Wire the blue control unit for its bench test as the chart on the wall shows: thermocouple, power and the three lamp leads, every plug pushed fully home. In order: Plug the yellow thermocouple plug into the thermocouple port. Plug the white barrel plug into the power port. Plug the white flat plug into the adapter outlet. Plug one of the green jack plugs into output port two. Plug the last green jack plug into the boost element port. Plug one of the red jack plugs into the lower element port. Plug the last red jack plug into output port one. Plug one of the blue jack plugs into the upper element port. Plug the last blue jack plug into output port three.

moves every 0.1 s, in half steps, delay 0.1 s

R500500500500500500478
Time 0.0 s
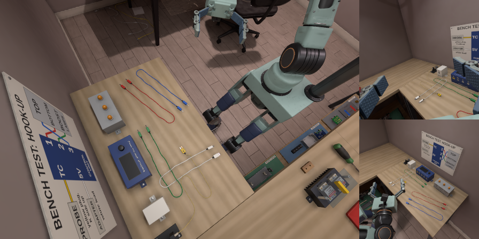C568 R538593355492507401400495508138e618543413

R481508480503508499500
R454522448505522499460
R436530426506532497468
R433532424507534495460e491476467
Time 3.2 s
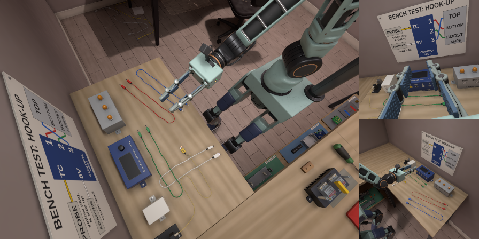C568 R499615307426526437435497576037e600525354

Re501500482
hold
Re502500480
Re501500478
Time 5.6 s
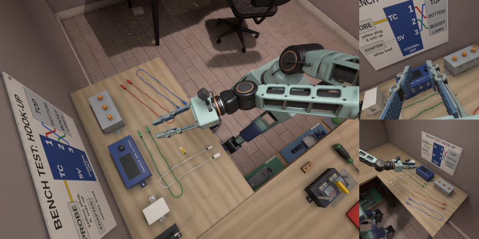C568 R493628287410537477475498597034e628560283

R505536459501538491500e542550478
R509536464499536490500
R515534465500536493500
R521536468498536492500
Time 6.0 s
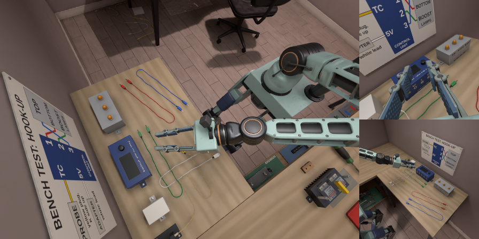C568 R494636279410543502502499600034e638571277

R527536469498536492500e484492500
R530536476498536492500e470482504
R532534477498534492500e463484504
R538536478496534491500e460488502
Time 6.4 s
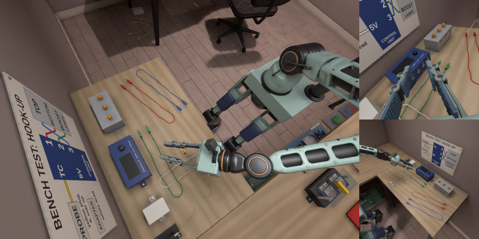C568 R501644272416548525529499596034e635571276

R544536479495536493500e455488502
R549534482495536493500e453492501
R553534484493536492500e454498499
R559538486493536492500e454502499
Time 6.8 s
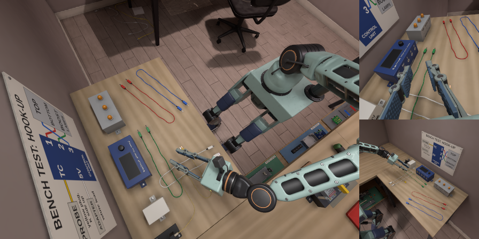C568 R511651267428553545553500585034e626569276

R560538488495534493500e453506498
R559542490495536493500e449512496
R554548494492534493500e447516495
R531560506494526494500e446520497
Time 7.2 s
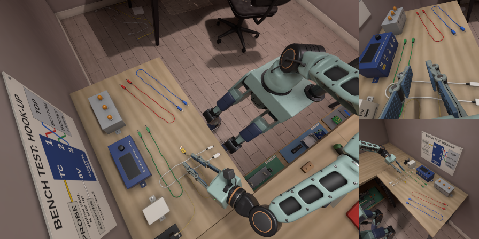C568 R524659264445559559574501568034e616571276

R507566520498516496500e448522498
R496548519e463514500
R497518510
R499502502
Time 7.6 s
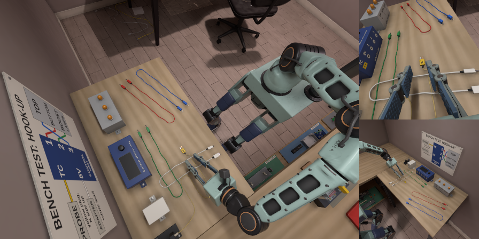C568 R526670267452561564580500560034e606575275

hold
hold
hold
R491516516500502500500e482502503
